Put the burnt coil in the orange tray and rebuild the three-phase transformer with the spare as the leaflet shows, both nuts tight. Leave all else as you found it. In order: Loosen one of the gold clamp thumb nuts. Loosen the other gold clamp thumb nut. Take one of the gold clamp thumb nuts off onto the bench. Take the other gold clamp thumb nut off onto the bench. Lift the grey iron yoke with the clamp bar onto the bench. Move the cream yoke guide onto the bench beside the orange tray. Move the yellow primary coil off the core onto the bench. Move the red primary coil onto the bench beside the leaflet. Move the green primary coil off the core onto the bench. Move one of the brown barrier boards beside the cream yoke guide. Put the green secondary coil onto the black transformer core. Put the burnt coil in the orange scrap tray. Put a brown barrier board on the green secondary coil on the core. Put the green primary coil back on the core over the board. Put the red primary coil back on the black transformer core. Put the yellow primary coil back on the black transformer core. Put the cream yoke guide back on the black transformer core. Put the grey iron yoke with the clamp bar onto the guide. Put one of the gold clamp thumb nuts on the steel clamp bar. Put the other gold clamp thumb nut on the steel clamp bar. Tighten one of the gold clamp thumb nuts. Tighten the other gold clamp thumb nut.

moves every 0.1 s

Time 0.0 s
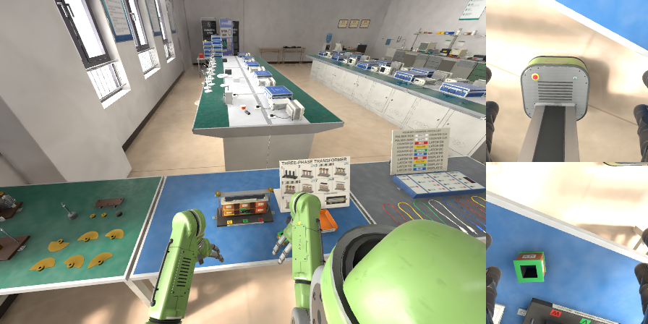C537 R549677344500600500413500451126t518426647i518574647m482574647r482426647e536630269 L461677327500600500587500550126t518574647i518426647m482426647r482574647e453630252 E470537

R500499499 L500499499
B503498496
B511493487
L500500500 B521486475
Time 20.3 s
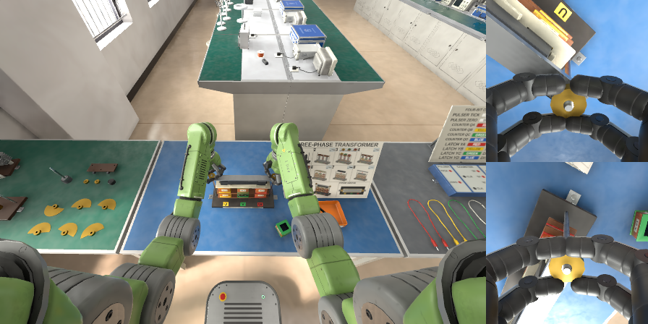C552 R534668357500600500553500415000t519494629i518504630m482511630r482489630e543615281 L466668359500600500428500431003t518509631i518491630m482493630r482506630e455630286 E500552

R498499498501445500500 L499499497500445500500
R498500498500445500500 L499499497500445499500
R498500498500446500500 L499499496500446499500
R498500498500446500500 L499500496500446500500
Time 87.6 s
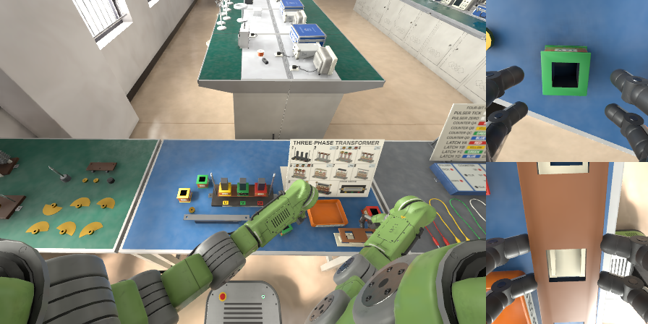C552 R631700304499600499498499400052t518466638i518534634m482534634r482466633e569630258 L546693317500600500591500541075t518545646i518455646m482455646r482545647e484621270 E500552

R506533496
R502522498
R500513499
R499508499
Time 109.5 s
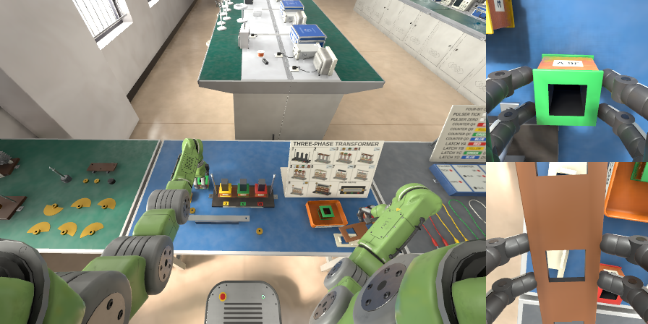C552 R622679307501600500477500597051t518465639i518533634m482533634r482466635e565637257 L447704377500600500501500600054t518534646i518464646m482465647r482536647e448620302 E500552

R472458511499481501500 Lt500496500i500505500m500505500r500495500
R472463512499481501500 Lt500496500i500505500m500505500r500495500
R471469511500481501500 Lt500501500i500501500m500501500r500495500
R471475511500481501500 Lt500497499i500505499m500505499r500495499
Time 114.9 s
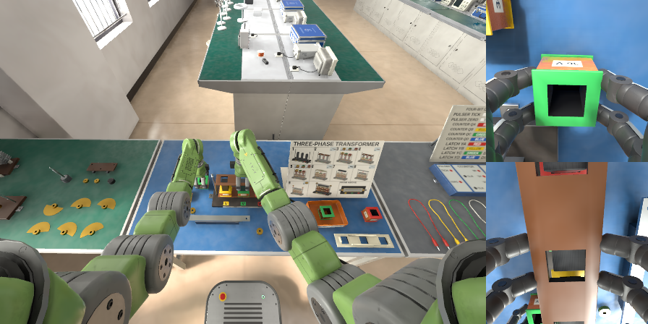C552 R501677359500600500496500400051t518465639i518533634m482533634r482466635e530614287 L448704376500600500501500600045t518530646i518469646m482469646r482530646e449622301 E500552

hold
hold
hold
R502499497
R502500497
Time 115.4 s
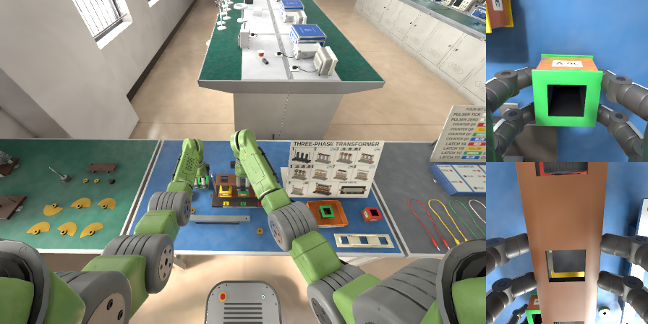C552 R501677358500600500496500400051t518465639i518533634m482533634r482466635e530614286 L448704376500600500501500600045t518530646i518469646m482469646r482530646e449622301 E500552

R502503497
R501506498
R501507498
R501505499
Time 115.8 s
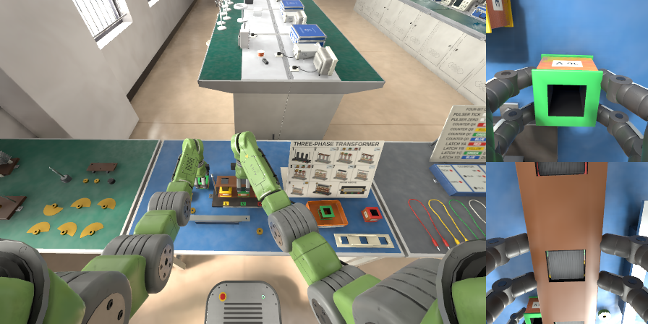C552 R501679358500600500496500400051t518465639i518533634m482533634r482466635e530615286 L448704376500600500501500600045t518530646i518469646m482469646r482530646e449622301 E500552

R501503499
hold
hold
hold
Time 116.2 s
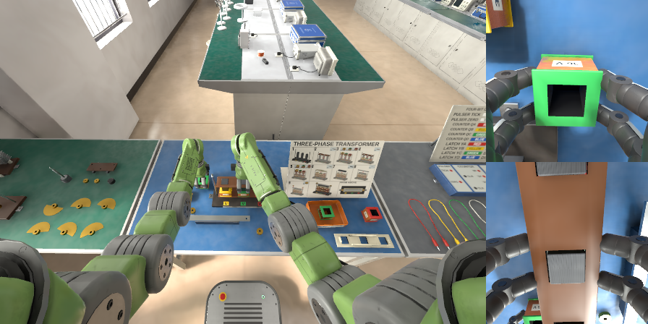C552 R501680358500600500496500400051t518465639i518533634m482533634r482466635e530616286 L448704376500600500501500600045t518530646i518469646m482469646r482530646e449622301 E500552

R501507499
R501517499
R501522499
R501522499
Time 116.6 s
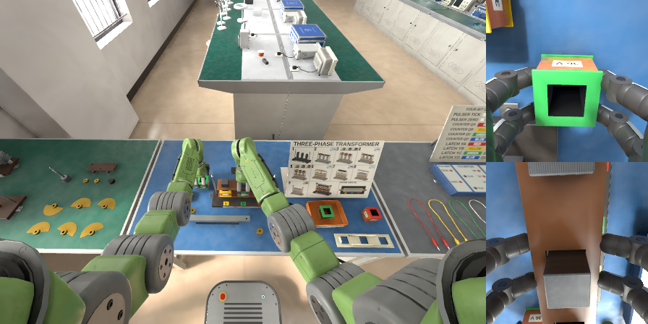C552 R501688358501600499496499400051t518465639i518533634m482533634r482466635e530618287 L448704376500600500501500600045t518530646i518469646m482469646r482530646e449622301 E500552

R501518498
R501513498t500505498i500495499m500494499r500506499
R501508499t500501500i500498500m500498500r500502500
R501505499t500499501i500500501m500500501r500500501 L501497498
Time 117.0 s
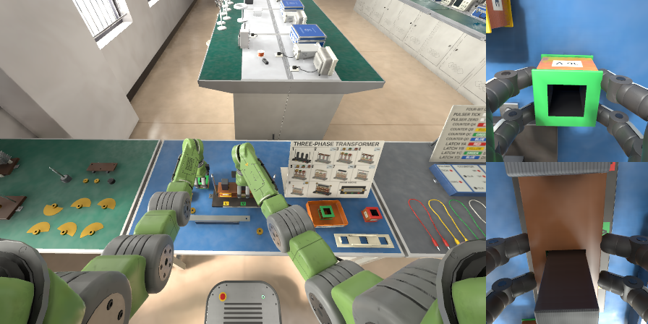C552 R501693358500600500496500400053t518465639i518534634m482534635r482466635e530620287 L448704376500600500501500600045t518530646i518469646m482469646r482530646e449622301 E500552

Rt500498502i500501502m500501502r500499502 L501486498
R501501498t500499502i500502503m500502503r500498503 L501473499
Rt500497503i500502504m500502504r500498504 L500460499
R501497498t500494507i500506509m500506509r500495508 L501450499
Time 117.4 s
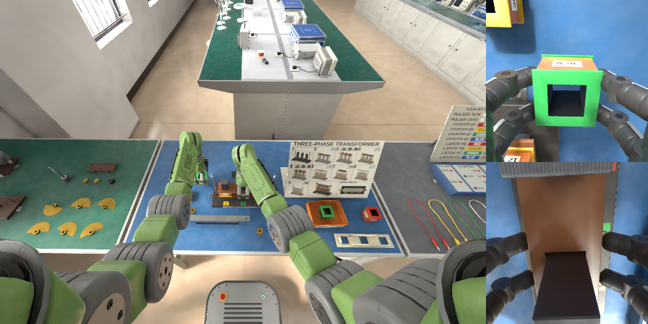C552 R501694358500600500496500400057t518463641i518536637m482536637r482463638e530620287 L448694376500600500501500600045t518530646i518469646m482469646r482530646e449622299 E500552

R503486498t500493506i500507509m500507509r500493508 L505446500
R506473498500501500500 L510447501
R511459497500503500500i500502503r500498503 L520451503
R517452496500505500500t500489500 L530456504
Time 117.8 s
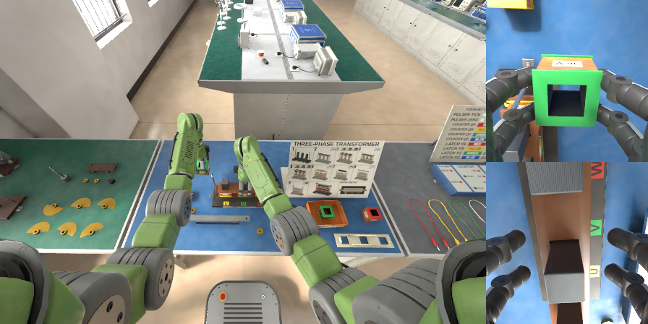C552 R505680357500600500493500400071t518456647i518543647m482544646r482456646e532618285 L454670378500600501501499600045t518530646i518469646m482469646r482530646e451616299 E500552

R522450495500506500500t500490500i500494500m500494500r500506500 L538464503
R526452494499507500500t500496499i500502500m500502500r500498500 L544471501
R532456494499509500500t500502499i500502500m500502500r500498500 L549482496
R537462492499511499500t500508499i500498500m500498500r500503500 L550491490
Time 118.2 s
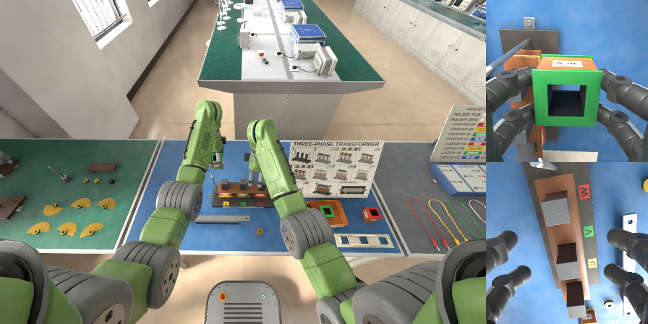C552 R516661355499600501481501402077t518450647i518543647m482544646r482456646e536612281 L473661377500600500501500600045t518530646i518469646m482469646r482530646e459610302 E500552

R544476490499514499500t500505500i500502500m500502500r500498500 L549496483
R551489489499515500500 L546497477
R554496489499516500500i500504500 L542499470
R554499489499516499500 L538499467
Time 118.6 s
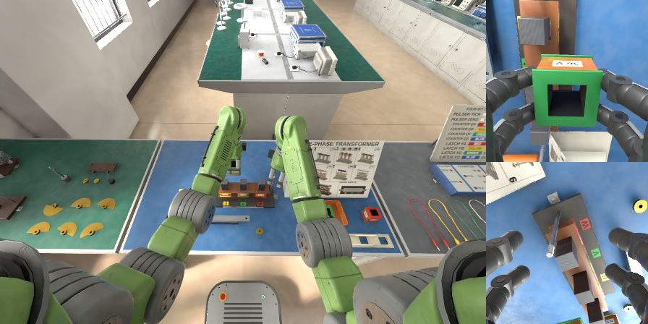C552 R538656351499600501459500409074t518454647i518545647m482545646r482455646e544611276 L492660367500600500501500600045t518530646i518469646m482469646r482530646e467613296 E500552

R554500489499516499500 L529501470
R554500490499516499500 L519503477
R553500490499516499500 L510506486
R553500490500516499500 L504508493
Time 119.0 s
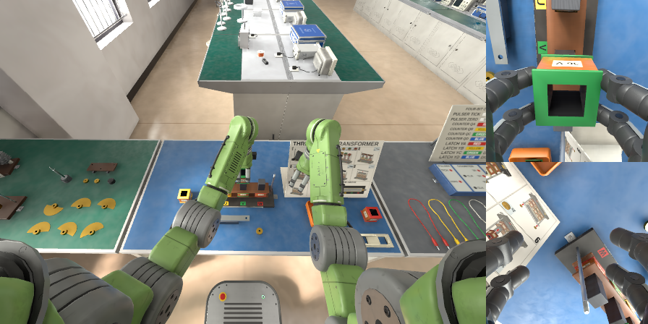C552 R561656347499600500439500421075t518454647i518545647m482545646r482455646e551612273 L500663359500600500501500600045t518530646i518469646m482469646r482530646e470617290 E500552

R553501490500516499500 L501507496
R553503489500516499500 L500504498
R552506489500516499500
R552509489500516499500
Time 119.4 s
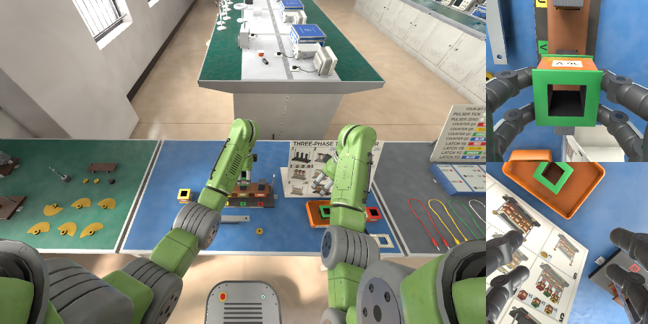C552 R585658343499600500421500438075t518454647i518545647m482545646r482455646e558613271 L501665358500600500501500600045t518530646i518469646m482469646r482530646e470618289 E500552

R551513489500516499500
R550515490500515499500
R549517490500515499500
R548519490500515499500
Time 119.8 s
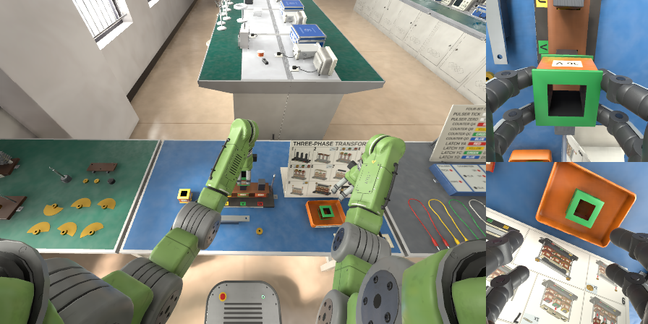C552 R607666338499600500409499458075t518454647i518545647m482545646r482455646e566616273 L500665358500600500501500600045t518530646i518469646m482469646r482530646e470618289 E500552

R548521490500514499500
R547522490500514499500
R546523491501514499500
R546525491501514499500
